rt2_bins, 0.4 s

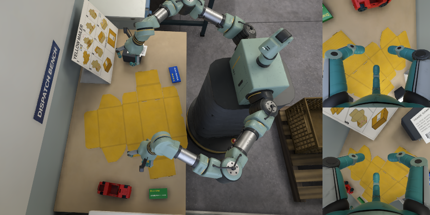R 678 -140 249, 45 1 -89, -89 -3 -45, 59, tips 0 -38 140, 32 19 139, -33 19 139. L 646 365 194, 46 1 -89, 89 3 46, 59, tips 0 38 140, 33 -19 140, -32 -18 140. Base. Camera 569 537 1278, -4 -35 -94, -100 9 1

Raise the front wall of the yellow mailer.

0 129 127 127 128 128 128 147 128 128 128 128 128 128 128 128 128 128 127 128 128 127 128 149 128 128 128 128 128 128 128 128 128 125 130 136
